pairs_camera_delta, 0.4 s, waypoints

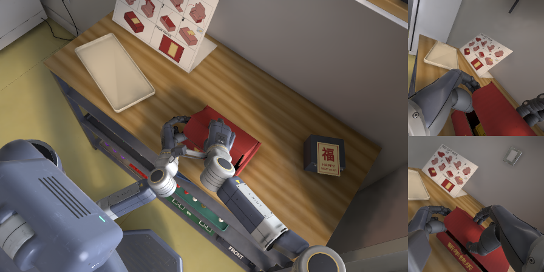R 18 6 1018, -18 12 98, 32 -93 17, 52, tips 14 13 124, 23 81 126, 6 80 125, -10 40 66, -21 39 60. L -51 -39 1095, 67 -40 63, 64 74 -21, 10, tips 13 -35 125, 24 -60 126, 6 -59 126, -10 -43 56, -22 -41 52. Base. Camera 1889, 8 -44 -89

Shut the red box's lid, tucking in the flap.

R: position x=-1 y=+2 z=+3 rotation rx=-0.2 ry=-0.6 rz=-0.6 grip=-4 thumb thumb_x=+1 thumb_y=+1 thumb_z=+0 index index_x=+0 index_y=-2 index_z=+0 middle middle_x=+1 middle_y=+0 middle_z=+0 ring ring_x=+0 ring_y=+0 ring_z=+0 little little_x=+0 little_y=+0 little_z=+0 | L: position x=+0 y=+0 z=-1 rotation rx=-0.5 ry=+0.0 rz=+0.1 grip=+18 thumb thumb_x=+3 thumb_y=+12 thumb_z=-1 index index_x=-1 index_y=-6 index_z=+0 middle middle_x=+0 middle_y=-7 middle_z=+0 ring ring_x=+0 ring_y=+3 ring_z=+9 little little_x=+0 little_y=+1 little_z=+6 | base forward=+0 left=+0 turn_left=+0.0
